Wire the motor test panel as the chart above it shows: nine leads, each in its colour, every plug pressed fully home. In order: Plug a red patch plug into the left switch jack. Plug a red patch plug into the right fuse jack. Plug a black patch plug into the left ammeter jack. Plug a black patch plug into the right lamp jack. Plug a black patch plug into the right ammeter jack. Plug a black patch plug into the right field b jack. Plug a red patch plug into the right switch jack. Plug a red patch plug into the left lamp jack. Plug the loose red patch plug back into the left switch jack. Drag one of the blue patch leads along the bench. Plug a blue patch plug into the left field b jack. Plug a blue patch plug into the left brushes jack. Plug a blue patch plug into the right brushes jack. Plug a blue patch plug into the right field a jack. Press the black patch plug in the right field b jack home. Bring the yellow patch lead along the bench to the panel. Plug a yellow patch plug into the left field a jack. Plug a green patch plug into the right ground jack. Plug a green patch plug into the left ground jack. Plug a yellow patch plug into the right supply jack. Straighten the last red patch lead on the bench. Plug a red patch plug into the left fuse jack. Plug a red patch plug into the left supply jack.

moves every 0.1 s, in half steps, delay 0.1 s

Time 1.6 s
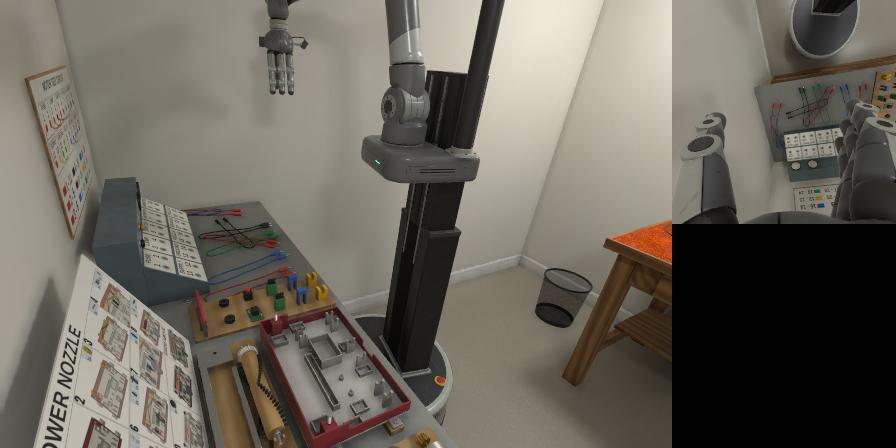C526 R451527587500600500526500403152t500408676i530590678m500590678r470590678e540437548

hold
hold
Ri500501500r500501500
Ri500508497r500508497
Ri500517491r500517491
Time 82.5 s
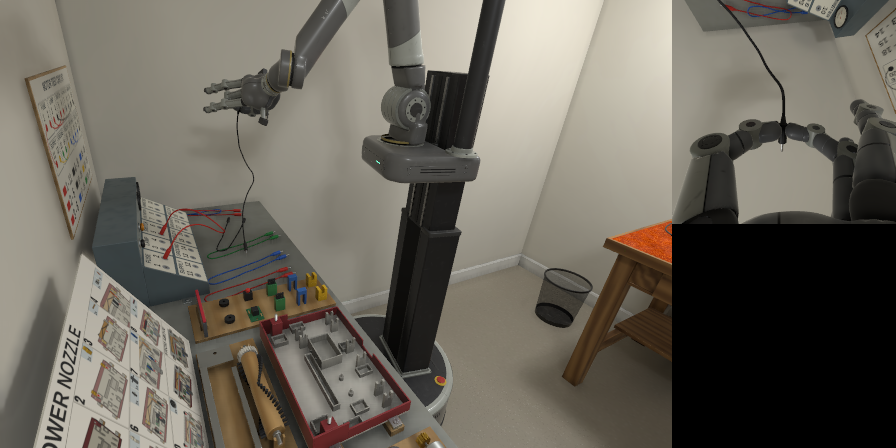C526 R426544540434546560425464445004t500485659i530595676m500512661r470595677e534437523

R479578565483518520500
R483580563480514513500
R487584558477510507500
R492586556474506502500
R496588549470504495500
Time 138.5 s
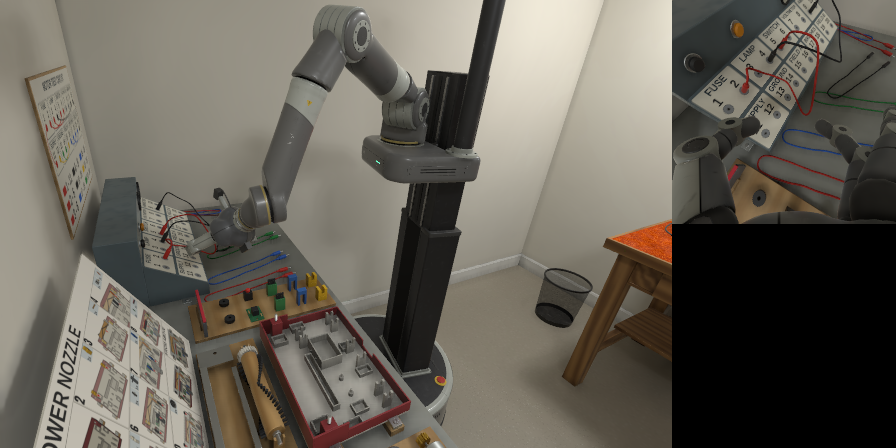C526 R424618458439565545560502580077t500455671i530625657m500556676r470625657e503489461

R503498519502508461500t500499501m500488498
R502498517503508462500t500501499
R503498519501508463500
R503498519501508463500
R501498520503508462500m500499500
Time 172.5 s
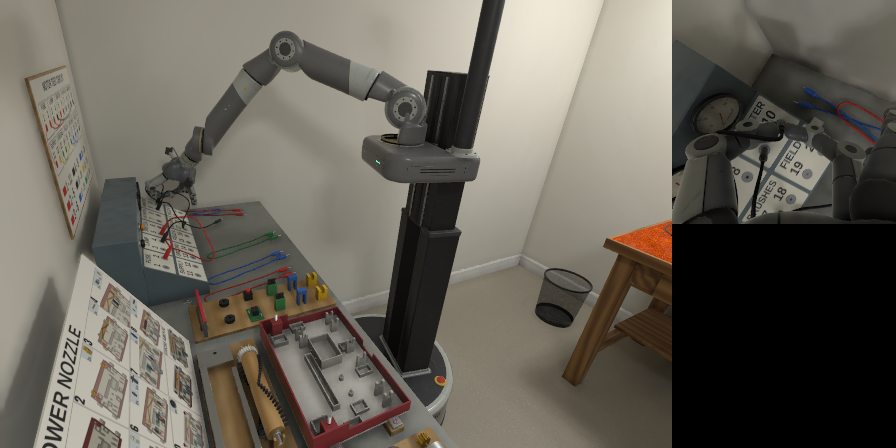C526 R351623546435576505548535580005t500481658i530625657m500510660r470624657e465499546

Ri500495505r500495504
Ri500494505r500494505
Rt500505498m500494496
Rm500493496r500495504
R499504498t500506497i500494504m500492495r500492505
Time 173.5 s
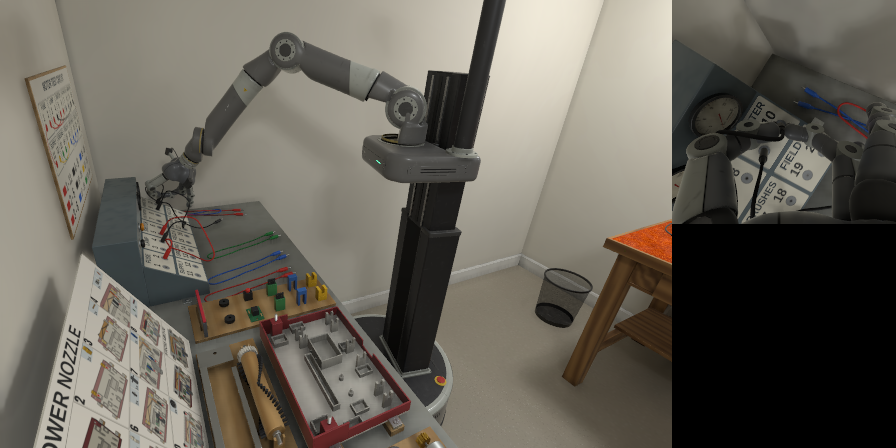C526 R350623545435576505548535580005t500483658i530611668m500510660r470609669e464500546

Rm500487493e493518495
Rt500509496i500501499m500486493r500501499
Rt500509496m500485493
Rt500510495
Rm500484492
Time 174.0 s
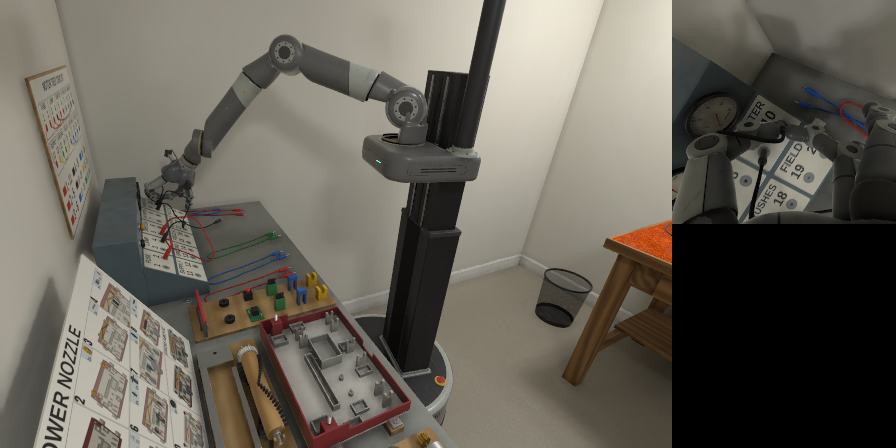C526 R350624545435576505548536580005t500483657i530608669m500511659r470608669e464502546

Rt500511495i500499501m500483492r500500501
R497514495
R501506497t500507496i500504498m500489494r500503498
R504498500t500500499i500512492m500500499r500511492
R506496499t500495500i500515489m500508500r500515489
R506496499t500494500i500513490m500510500r500513490
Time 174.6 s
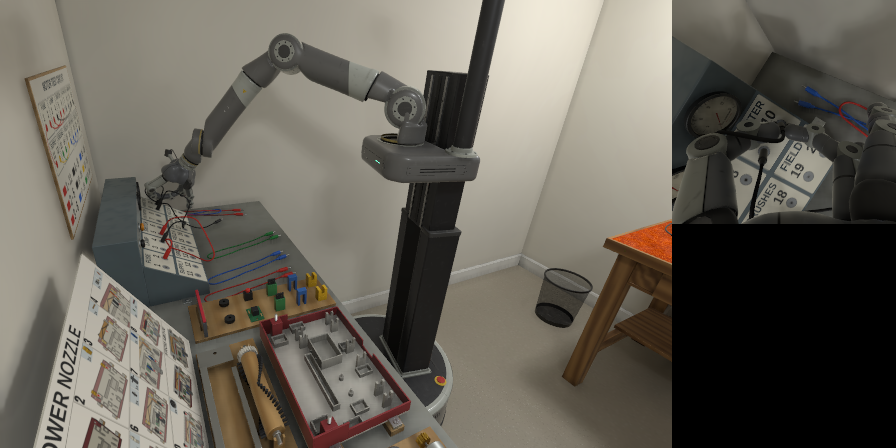C526 R350624545435576505548535580005t500483657i530615665m500511659r470614665e464501547

R509488500m500510501r500507494
R518482500m500505501
R530478493507506505500m500501500r500504497
R537474485513510512500
R544478471516514519500r500503497e510484511
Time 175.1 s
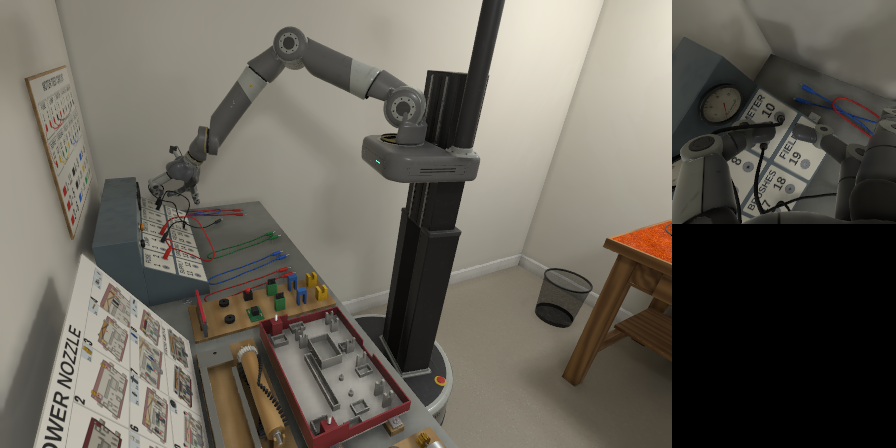C526 R356620544434574510549534580020t500477657i530624658m500521660r470623659e467497552

R551486454520516521500
R558494439523516522500
R563500434523518524500t500501500
R565506433521516523500
R565506433519514520500
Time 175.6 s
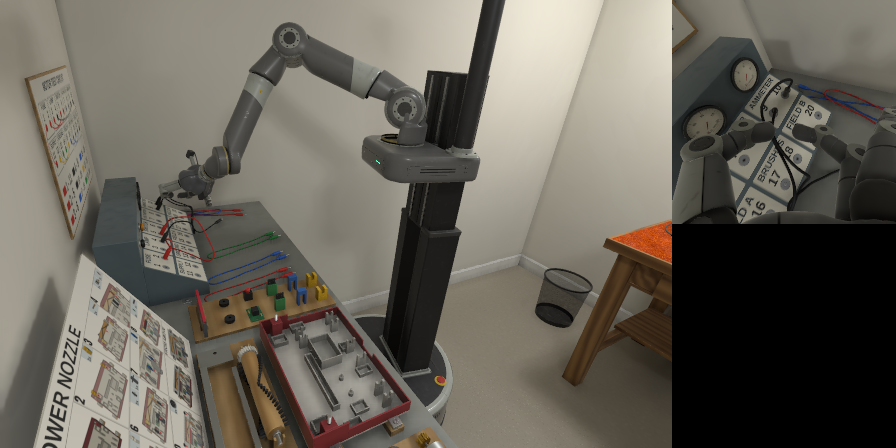C526 R371616531423556532554530579020t500477658i530624658m500520660r470625657e466495546

R567502437516512514500e487522426
R567498439511508508500e494512440
R556474474506500504500
R539442516505490497500
R528430551507480492500
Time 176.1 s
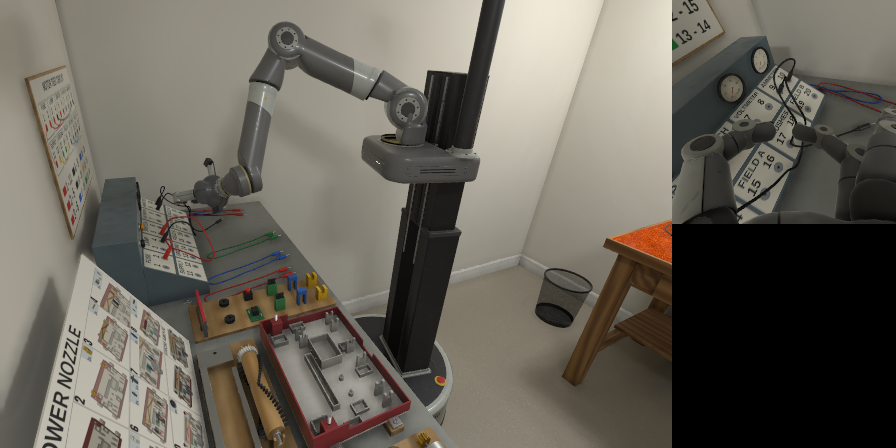C526 R387612518420545540554526580019t500478658i530624658m500520660r470625657e465496531

R523436567510472488500
R519450571513468486500
R515462569515470486500
R513476565517472485500
R511486562519472484500
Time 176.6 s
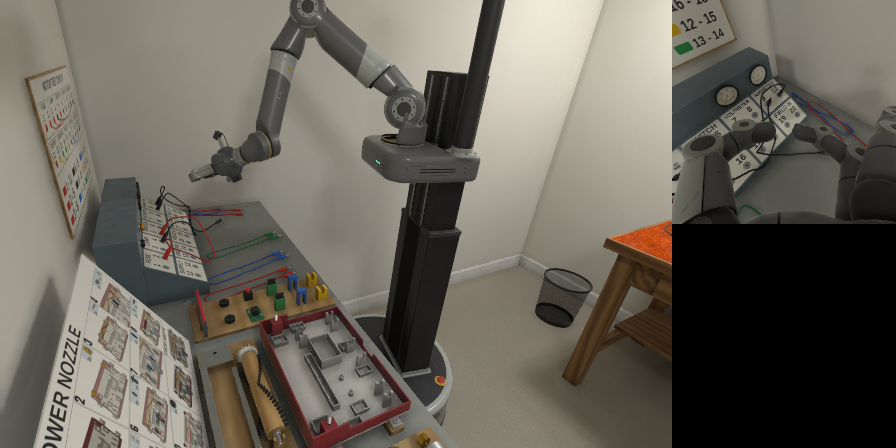C526 R393598535417551524533511594019t500478658i530624658m500520660r470625657e478474546

R508496554519472484500
R507504548520474483500
R507512544520476483500
R504514538520476483500
R504518534520476481500
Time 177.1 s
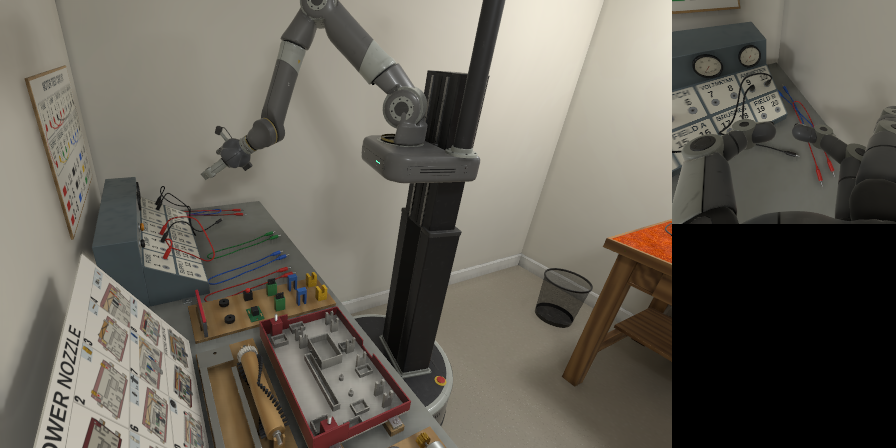C526 R395599549421560514509488599019t500478658i530624658m500520660r470625657e486467553

R502522530519478479500
R502528526519478479500
R500530522519478479500
R502530521518478477500
R501530520517478476500
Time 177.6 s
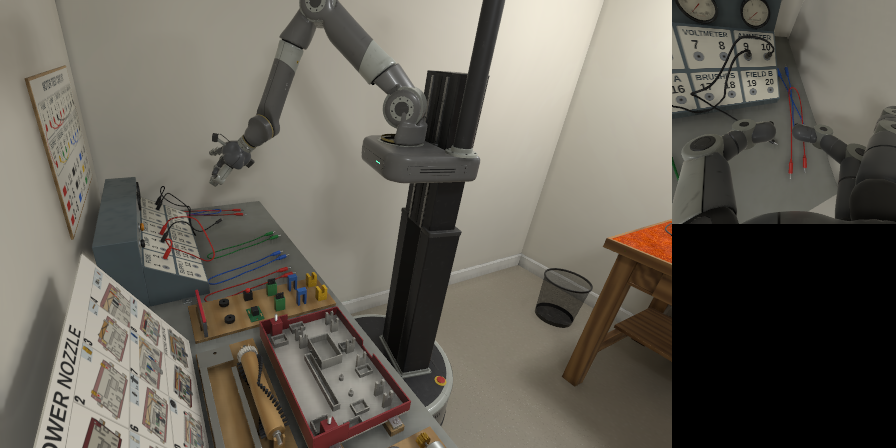C526 R395606557431572510483471594019t500478658i530624658m500520660r470625657e486467554

R500532518515478477500
R500534513514478475500
R499536512513478473500
R498536510513478473500
R498536510511478474500
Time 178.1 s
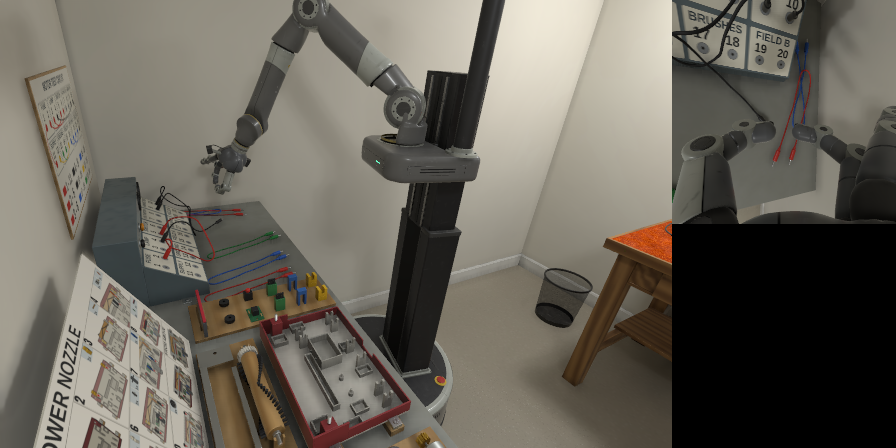C526 R396616561448585507455466582019t500478658i530624658m500520660r470625657e481471550

R499536507509478473500
R499538507508480471500
R499536507508480471500
R497536504506478472500
R499536503504478473500
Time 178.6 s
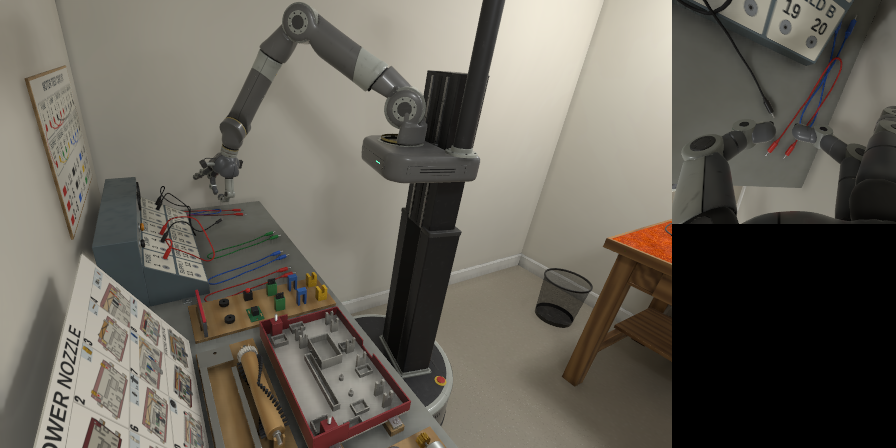C526 R396627563471596506431475568019t500478658i530624658m500520660r470625657e474480548

R499530503502482474500
R498522501502486477500
R500516500503488483500
R500512500501490488500
R500506500499494494500
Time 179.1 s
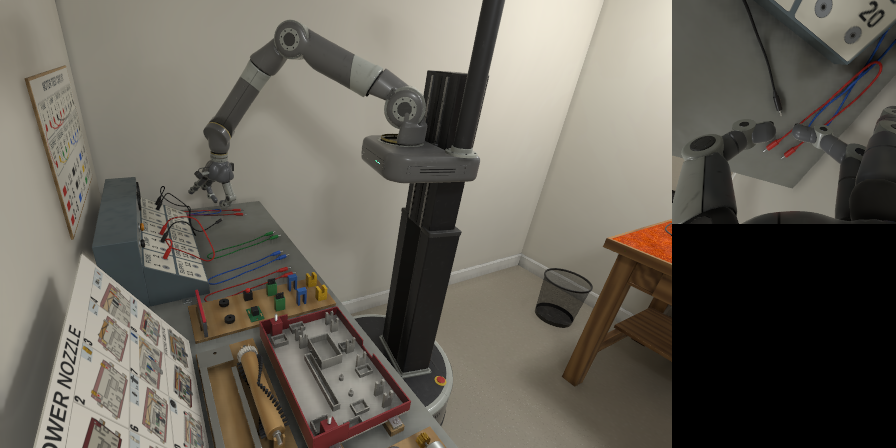C526 R396634563491599505417490555019t500478658i530624658m500520660r470625657e468491549

hold
hold
R498522492500500500500
R494544485502498499500
R493554481502496499500
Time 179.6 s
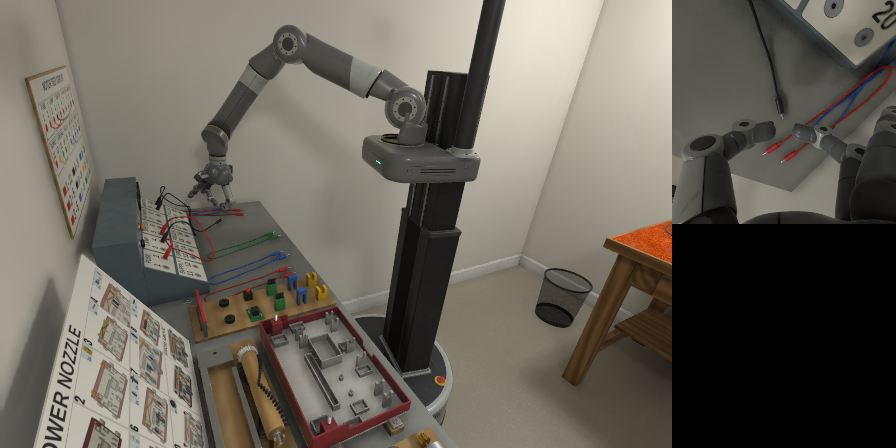C526 R396638562493600504416492554019t500478658i530624658m500520660r470625657e467494549

R492550484500496500500
R497542490
R498532496
R500524500
R501518502
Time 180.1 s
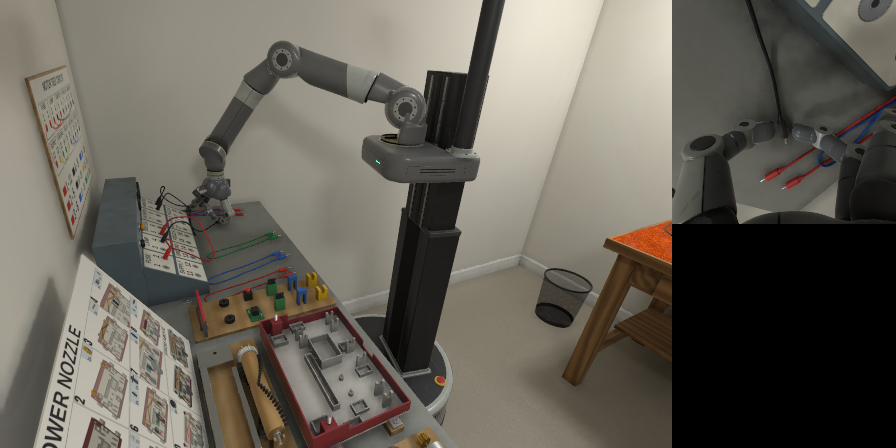C526 R395650559494600505415492552019t500478658i530624658m500520660r470625657e463505547

R501512502
R502508499
hold
R500504500
Rt500503500m500496500
Rt500504501m500495500
hold
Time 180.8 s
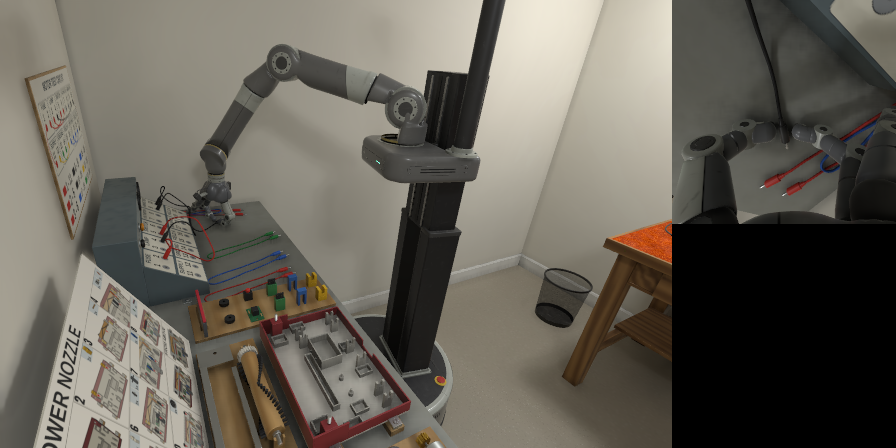C526 R395652559493600505415492552018t500478657i530624658m500520660r470625657e462507547

R500502500t500503501m500495500
Rt500503501m500495500
Rm500495500
Rt500499500m500499500
Rt500500499i500499500m500498498r500497502
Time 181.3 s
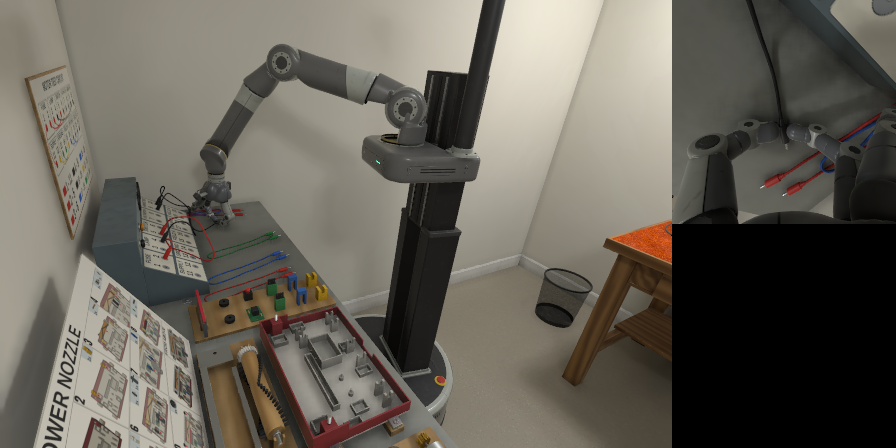C526 R395652559493600505415492552007t500483658i530624658m500513660r470625657e462507547

R500502500t500501498i500495504m500496497r500493506
R500494500t500501499i500493506r500493506
R500486500t500502499i500494505r500492506
R500480500t500502500i500496503r500492506
R500478500i500497502r500492506
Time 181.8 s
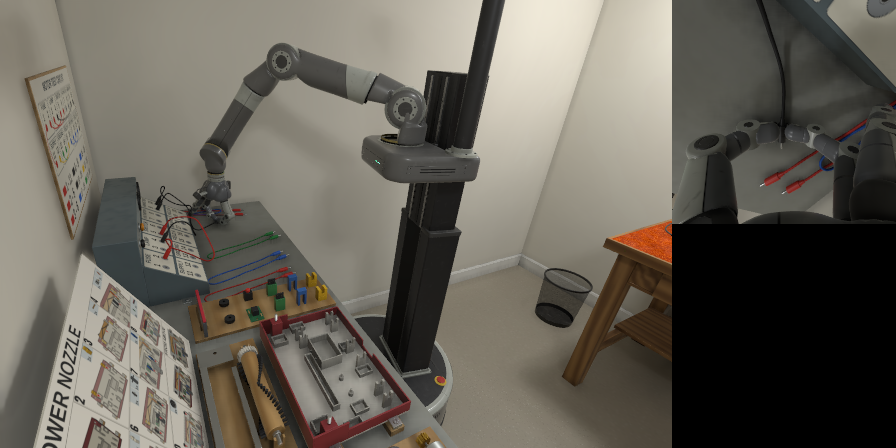C526 R395650559493600505415492552005t500483657i530615665m500511659r470617663e463506547

R500474500i500497502m500497500r500492505
R500474500t500503499i500498501r500492505
R500482500i500496502m500497499r500492505
Ri500496502m500496499r500493504
Rt500503499i500495503m500496498
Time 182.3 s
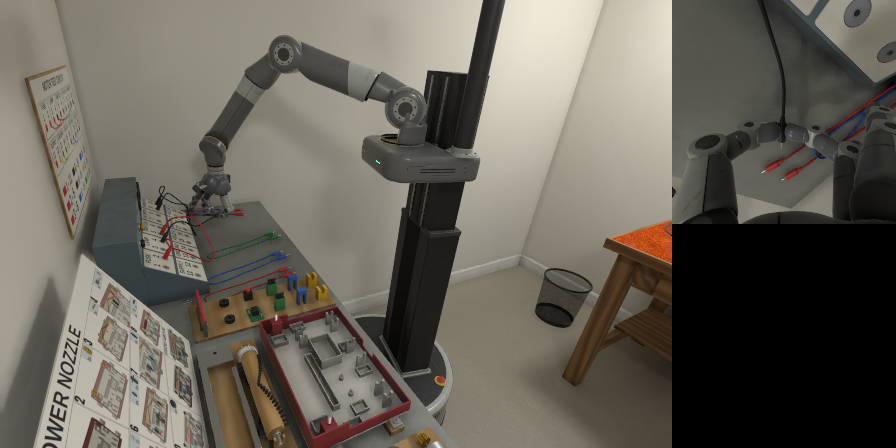C526 R395644559493600505415492552005t500483657i530610669m500511660r470606671e464501547

Ri500494503
Rt500504499i500494503r500498501
R507494501502496499500t500505498i500495503m500493497r500498501
R522480500505490497500t500505497i500494503r500496502
R533472499510486497500t500506497i500494503m500492496r500496502
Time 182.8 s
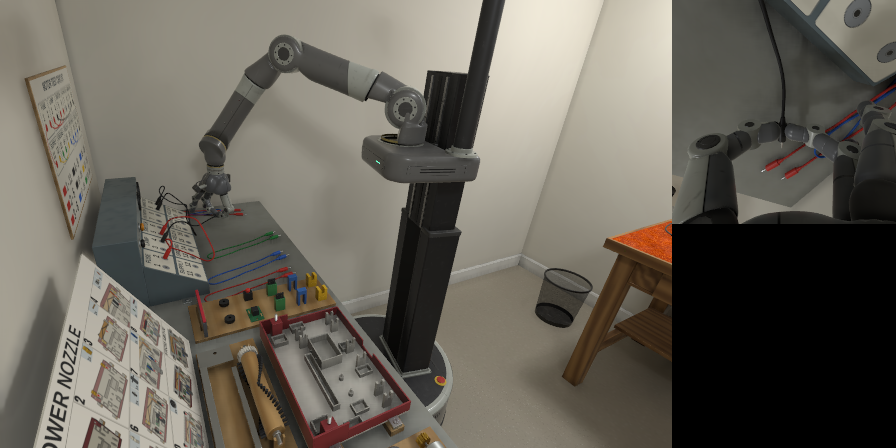C526 R395644559493600505414492551004t500484658i530602673m500511660r470600674e464500547

R540476500516482496500r500496502
R541488501521478494500i500497501
R536498504524480494500i500498501r500498501
R530504505528480497500
R526510507528480497500
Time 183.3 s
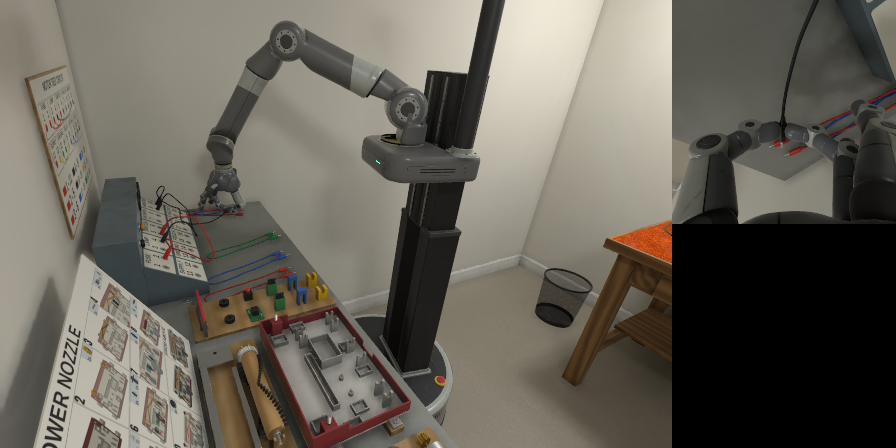C526 R405639560495598520406488533004t500484658i530596676m500511660r470596676e466492535

R521514505528482497500
R517518507529482499500
R512522505526482498500
R509526504521486498500
R504528503515490499500
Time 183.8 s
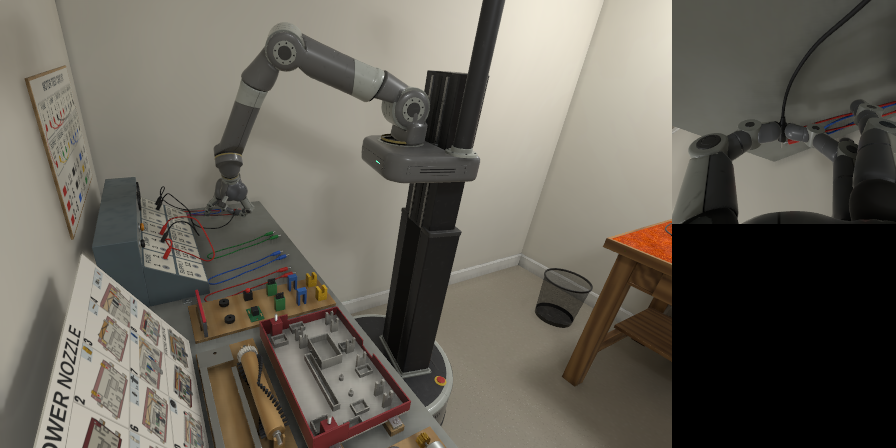C526 R411643563491590542402484512004t500484658i530595676m500511660r470595676e466498512

R503528501509494500500
R500522500
R500518500
R500514500506502499500
R502514499519504497500
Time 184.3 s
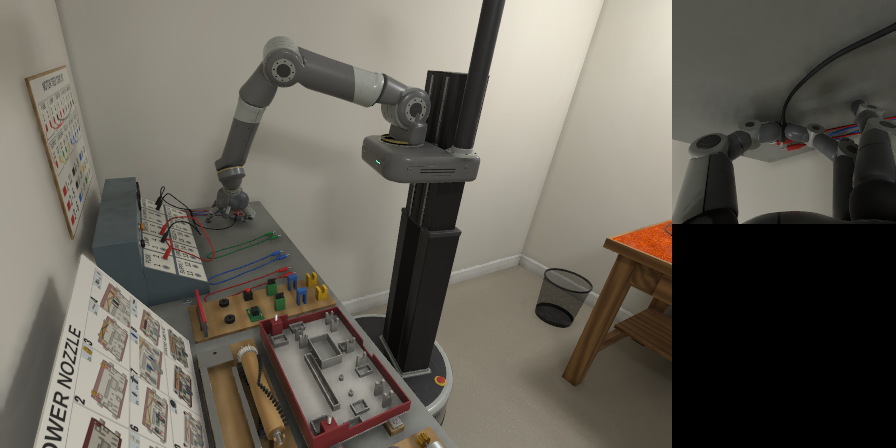C526 R411649563489587548402484506004t500484658i530596676m500511660r470595676e465506504

R501514497531504495500
R501512497535506493500
R501512497529506492500
hold
R502512504507500492500
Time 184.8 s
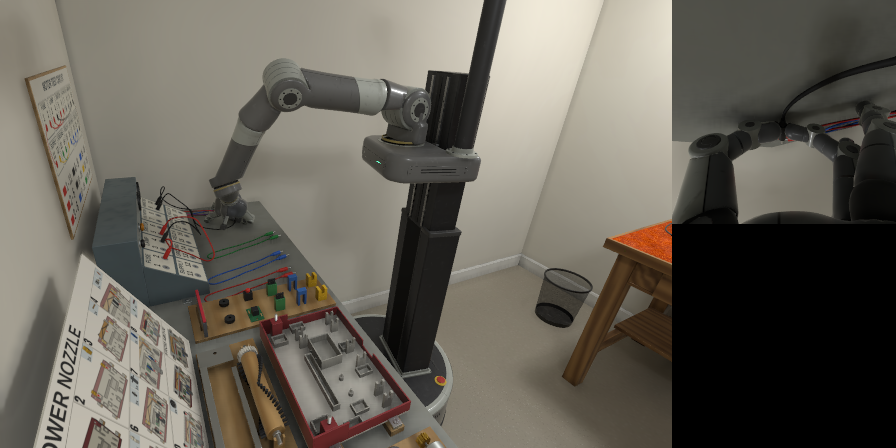C526 R411650563490574567402481507004t500484658i530601673m500511660r470595676e470520487

R502512504
hold
hold
hold
R502514504503502492500
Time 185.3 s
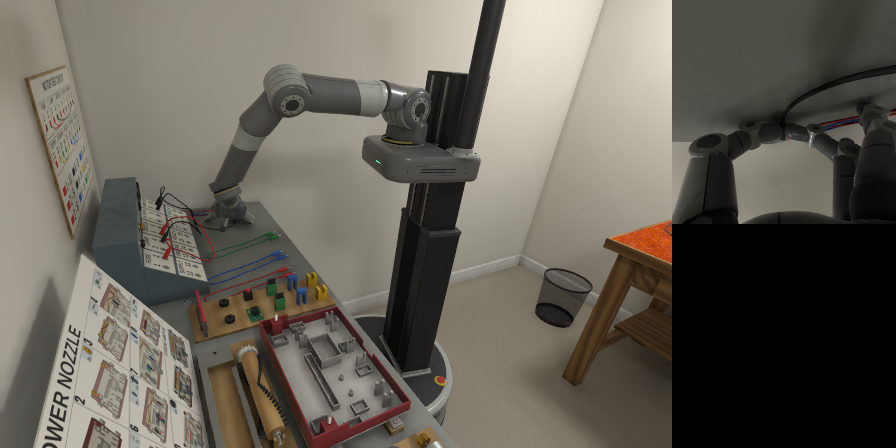C526 R411650563489572568402480506004t500484658i530601673m500512660r470595676e470522485

R502518504503504496500
R504518503
R504520503
hold
hold
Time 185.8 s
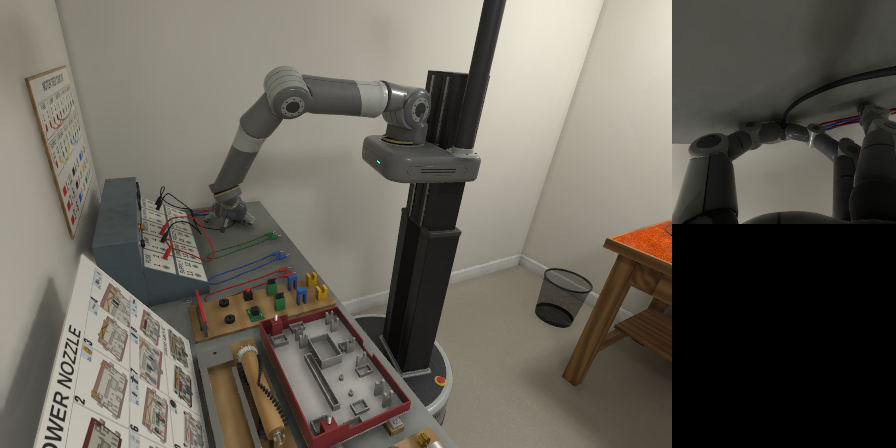C526 R411650563489572569402479507004t500484658i530602673m500512661r470595676e471523484

hold
R502518504t500508496i500496502m500486492r500503499
R502516504t500512493m500479487r500503498
R502514504t500514492i500495503m500477485r500501499
R501508502i500494503r500499500
R501502502i500493504r500498501
R502490504m500476484
R504476503i500493503r500498501
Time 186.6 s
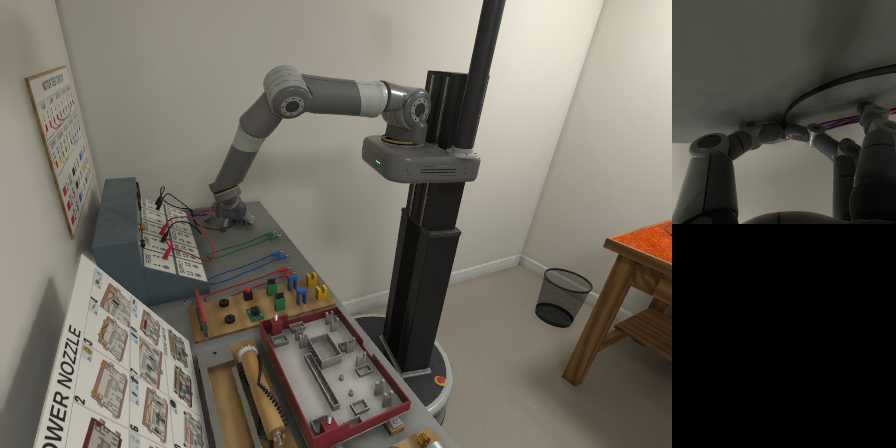C526 R411650563489572569402479507004t500485658i530602673m500512661r470597675e471522484

R503462501
R500456500500502500500
R498460501497506511500
R498466501492508524500
R496468500490510530500
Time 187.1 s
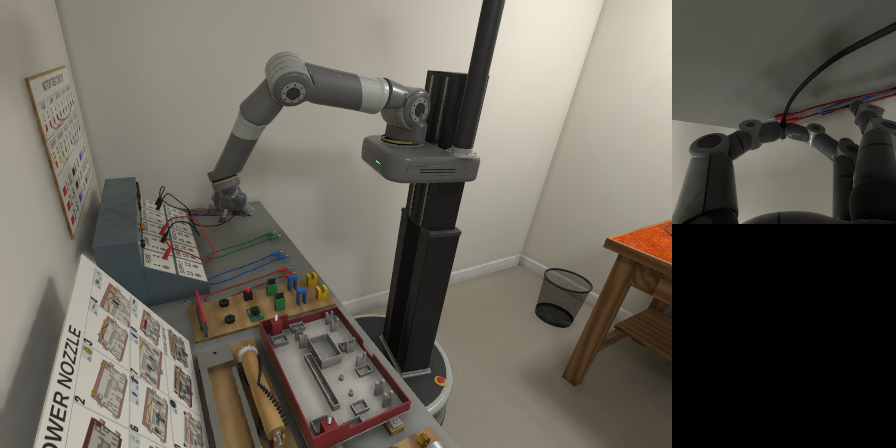C526 R411640563490572568403477509004t500485658i530594676m500512661r470595676e472514484

R496470500489510531500
R493470499487508531500
R493470499485508532500
R491470500483508533500
R491472500482508531500
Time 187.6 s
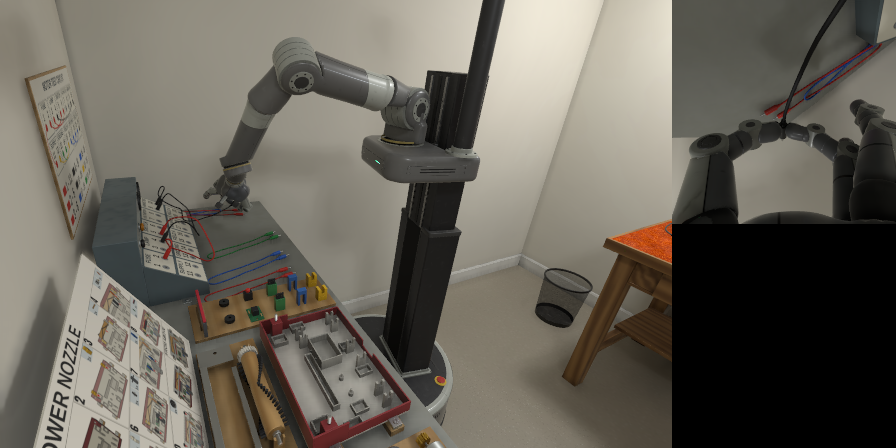C526 R409632563473574561415452522004t500485658i530595676m500512661r470595676e478507478

R491474500481506530500
R491476500481504530500
R491476500481504530500
R491476500480504531500
R491478500479504529500e502488504
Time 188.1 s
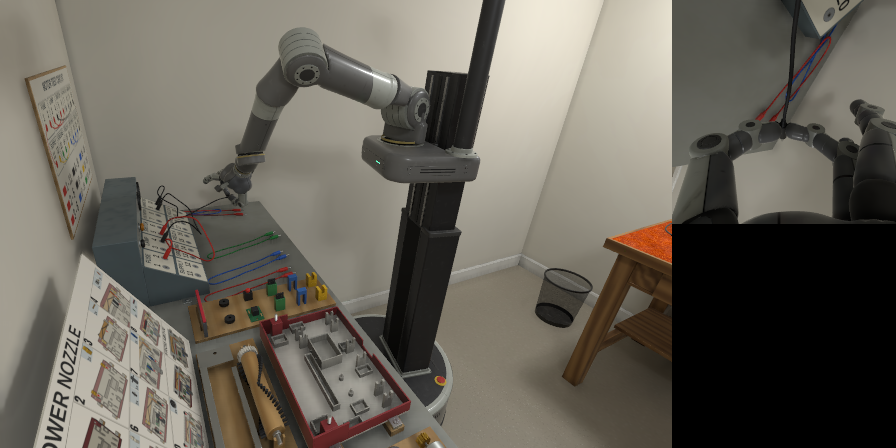C526 R406624562454574550434434537004t500485658i530595676m500512661r470595676e481502476

R491480500479502529500
R490482498478502527500
R489482501476502528500
R489482501476500528500
R491484500475500526500
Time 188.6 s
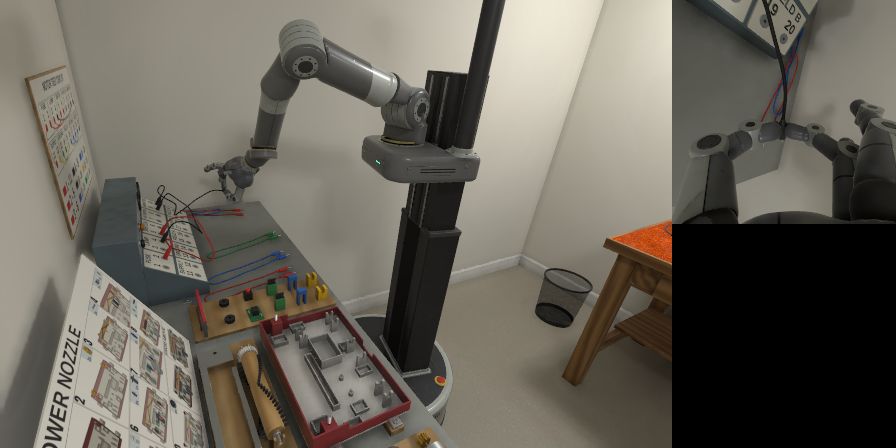C526 R403618562436568536455429553004t500484659i530595676m500511661r470595676e480498480

R487484497475500526500
R488486499473500527500e477492548
R488488499472500525500
R488488499472502525500
R487488497472502524500
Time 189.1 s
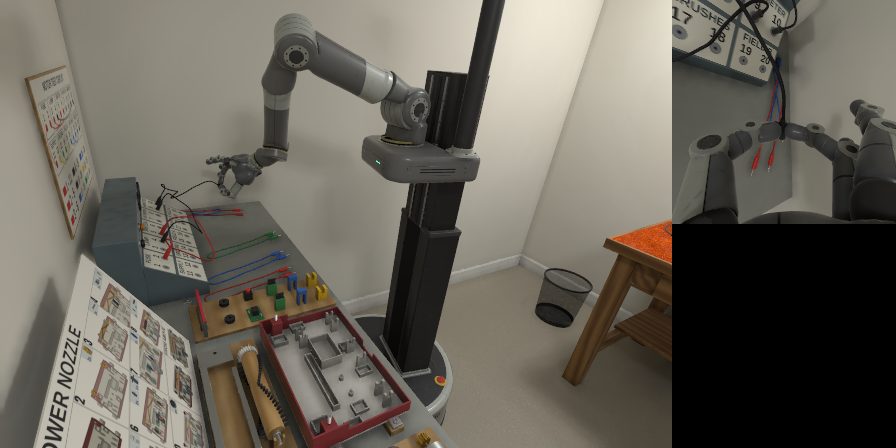C526 R399614561421557522472435571004t500484659i530595676m500511661r470595676e475494492

R487490497472500524500t500515490m500478485
R486492498472500524500
R486494498472502524500e478514554
R485496497471502522500e479516551
R484496495471502522500e480518553
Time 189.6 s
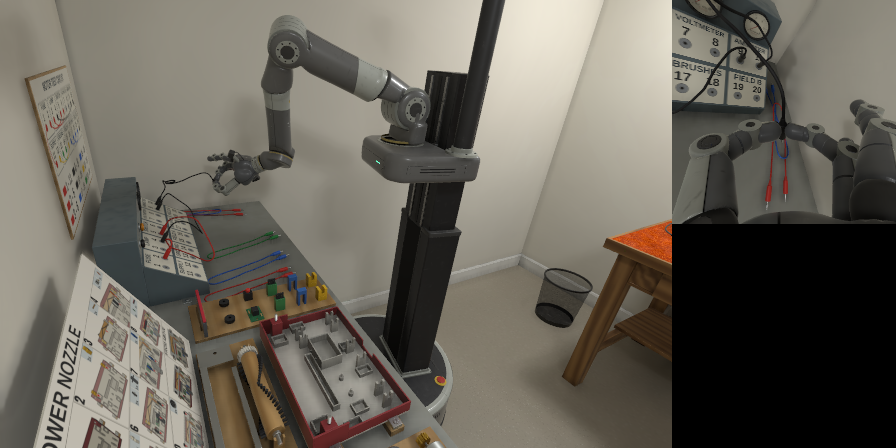C526 R395611560410542511488452587004t500484659i530595676m500511661r470595676e469494507

R480498497471504522500
R482502496472504521500
R481506494470504520500
R479510495470506520500
R478516496472508519500
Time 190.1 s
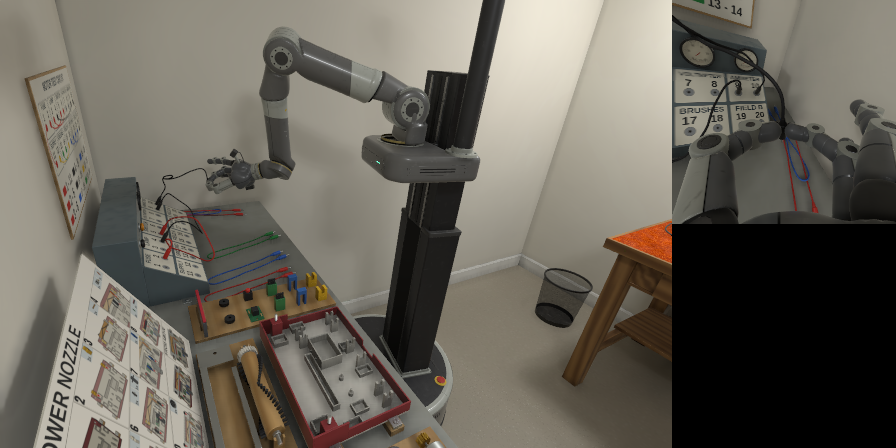C526 R390610558404526505499477597004t500484659i530595676m500511661r470595676e464500521

R478522491472508519500
R477528489472510519500e485556532
R475536490472512519500e486564530
R471546488472510519500e487574531
R471552488472510519500e490580528
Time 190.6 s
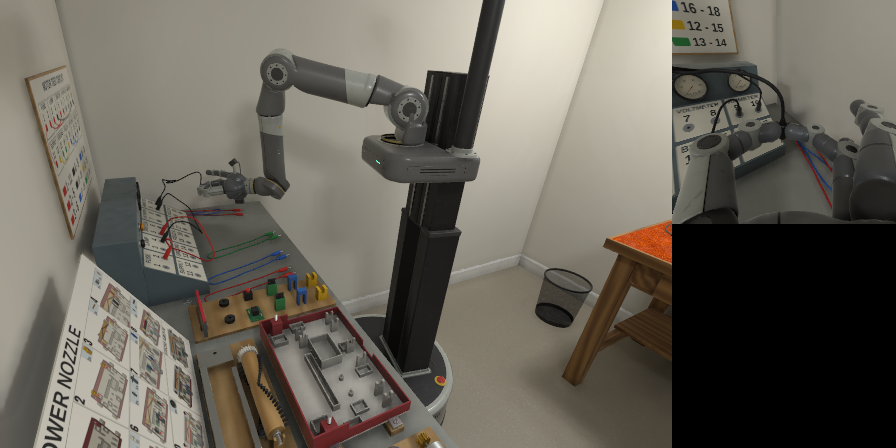C526 R383617556401510509510506599004t500484659i530595676m500511661r470595676e460513532

R473554487474510515500e493582517
R475554486481508512500
R478548487488504508500
R482538491493502504500
R491520496
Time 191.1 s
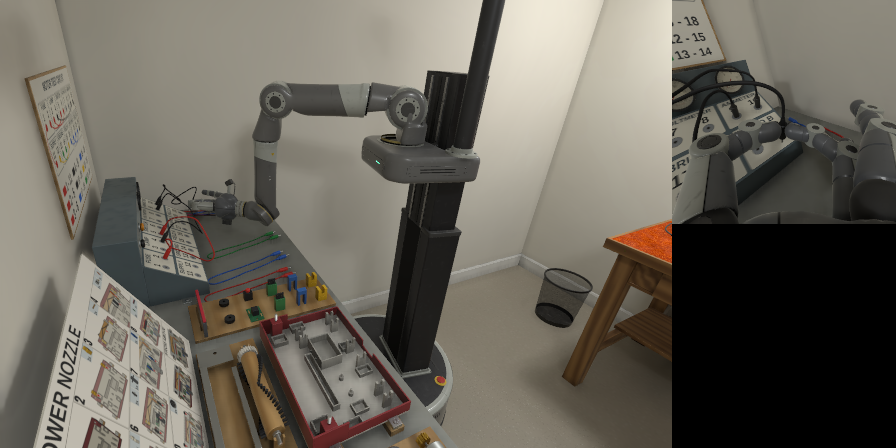C526 R375631553401499517516528595004t500484659i530595676m500511661r470595676e458534537

R498504496
hold
hold
hold
hold
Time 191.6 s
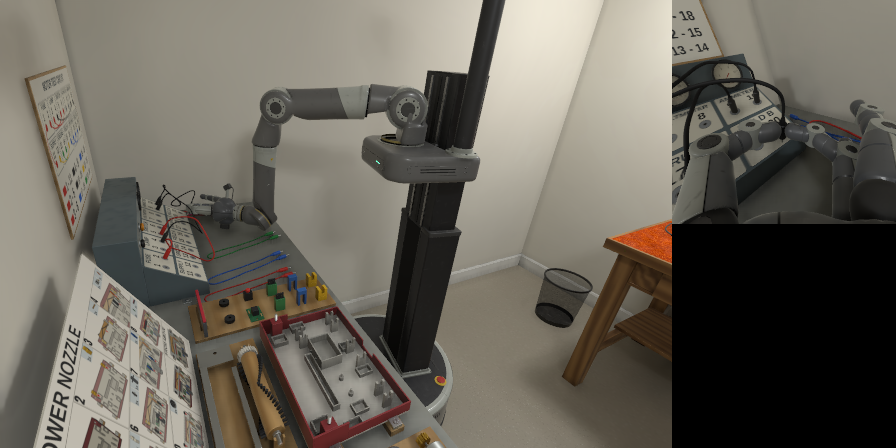C526 R374634552401499517516529594004t500484659i530595676m500511661r470595676e458537536

R487492505
R473484509
R471486510
R479492506t500515489m500478486
R485500501
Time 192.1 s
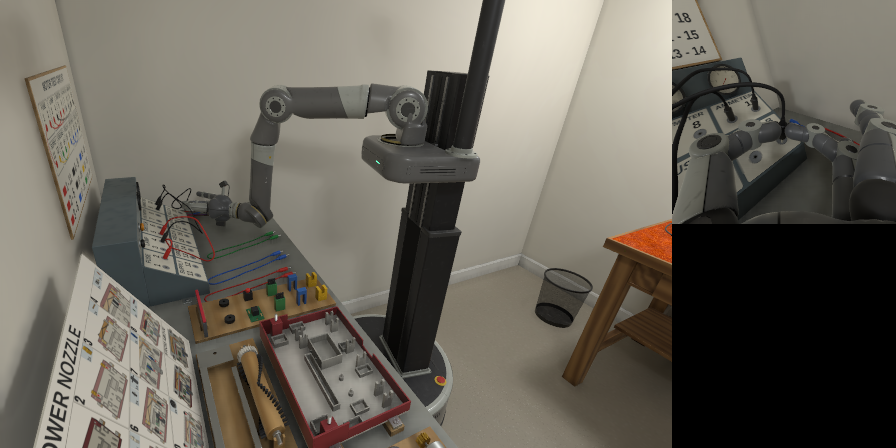C526 R370631554401499517516529594004t500484659i530595676m500511661r470595676e458536536

R493506499
R496508497
R496508497
R496508497
R497506499
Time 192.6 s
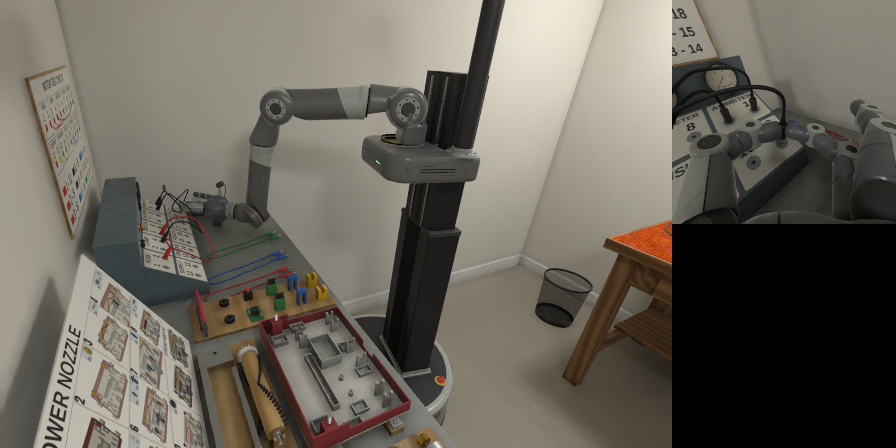C526 R367632554401499517516529594004t500484659i530595676m500511661r470595676e458538536

R500504500
hold
hold
R500506500t500518487m500474482
R500508500t500519486m500473481
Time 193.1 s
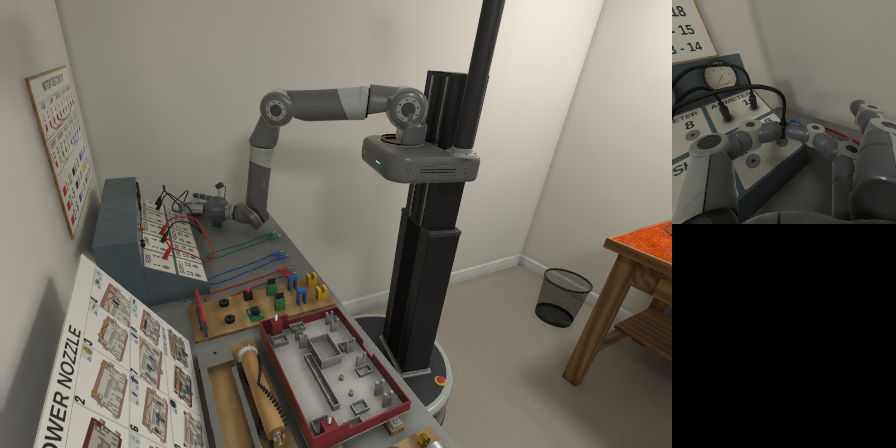C526 R367633553401499517516529594004t500484658i530595676m500511661r470595676e458538535

R500510500t500520486m500472481
R498512501
R497514499
hold
R498510501
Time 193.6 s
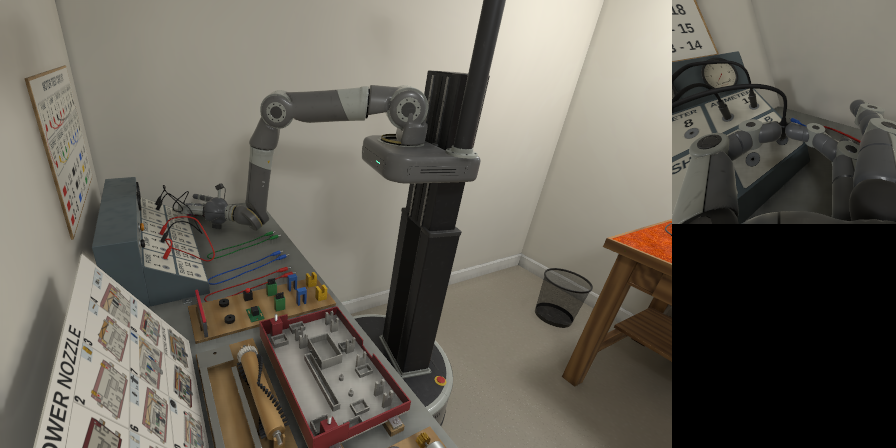C526 R367634553401498517515529594004t500485658i530595676m500512662r470595676e458540535

hold
Rt500519488m500470478
hold
hold
hold
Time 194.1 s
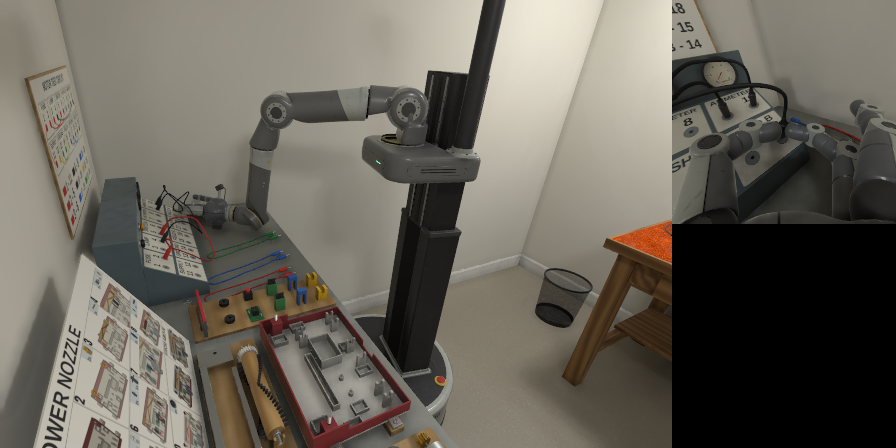C526 R367635553401498517515529594003t500485659i530595676m500511662r470595676e458540535

hold
hold
R498504501t500519488i500501500m500471479r500501500
R501500502t500512492i500510495m500481486r500510495
Rt500501497i500520489m500497495r500520489
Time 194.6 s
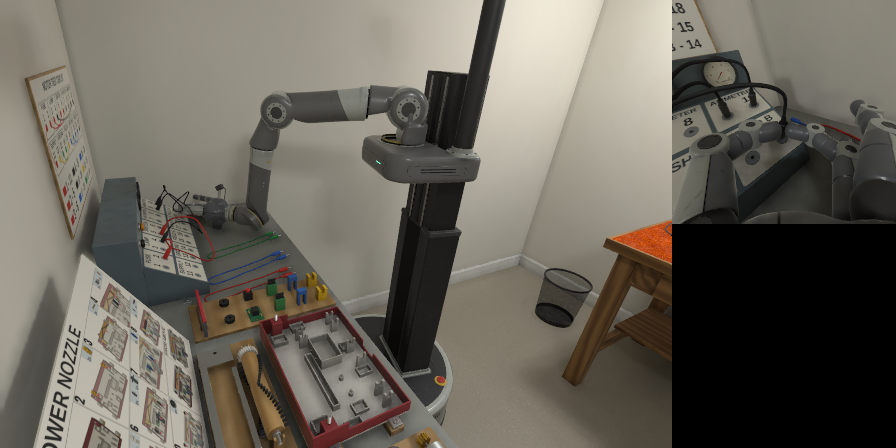C526 R367635553401498517515529594004t500485659i530595676m500511662r470595676e458540535

R499500503499500498500t500495499i500526483m500506498r500521487
R499498503499496485500t500495500i500519487m500508499r500520486
R502496504497492472500t500494500i500512491m500508500r500519485
R502494504496492466500t500497500i500506495m500504501r500520483e499424476
R499496503495492464500t500499500r500516485
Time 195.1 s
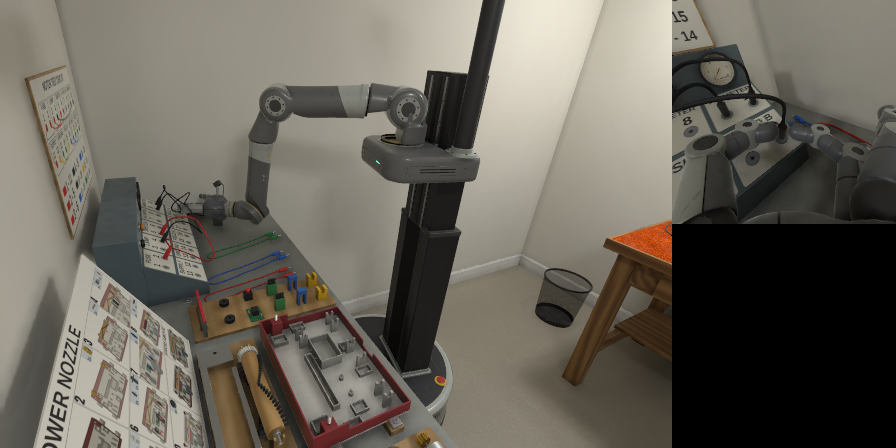C526 R367634553401509513515528595014t500480658i530622659m500518660r470617663e458533534

R498494501494492462500m500499500r500511489
R498492501494492462500m500499500
R499492503495492464500r500498502
R499494503495492464500r500493507
R498492501495492464500r500492508
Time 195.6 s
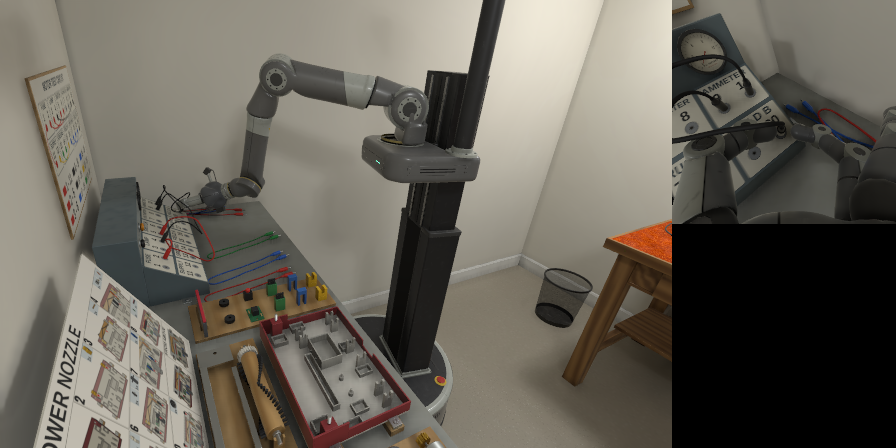C526 R367634554409541505517527595016t500479658i530625657m500518660r470633649e460513530

R499492503497490463500e513450512
R501494502497490463500e514454527
R499494503496492466500
R497494504498496479500
R499496503
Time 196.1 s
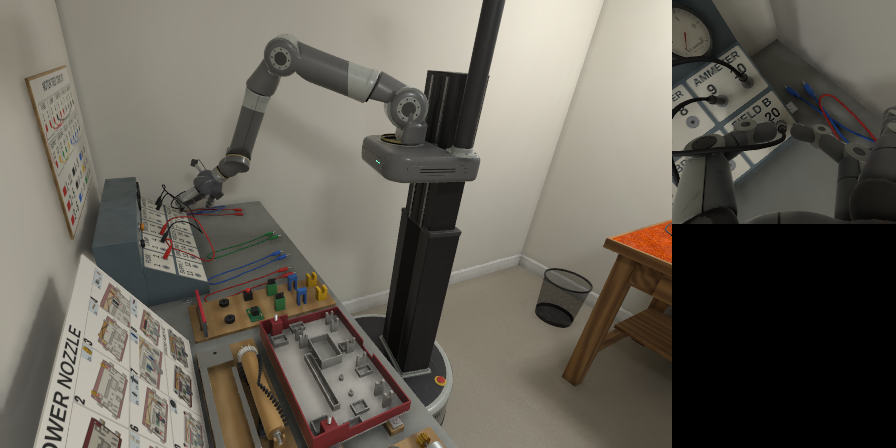C526 R367633554427568496518525595016t500479658i530625657m500518660r470625657e463500536

R501500497499498498500
hold
hold
hold
hold
